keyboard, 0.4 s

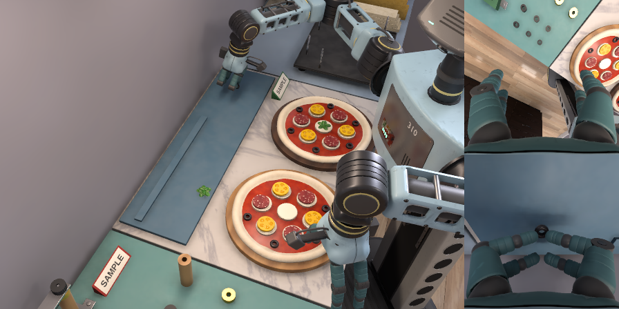R 11 927 1151, -16 99 6, -37 0 -93, 8, tips 19 -12 109, 19 13 110, -19 11 108, -19 -11 108. L 178 697 391, 0 100 0, -22 0 98, 112, tips 19 66 131, 19 -66 131, -19 -66 131, -19 66 131. Base. Camera 964, 1 73 68, 100 -2 0

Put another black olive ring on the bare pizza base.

R> d10 r17 s58 e4 x4
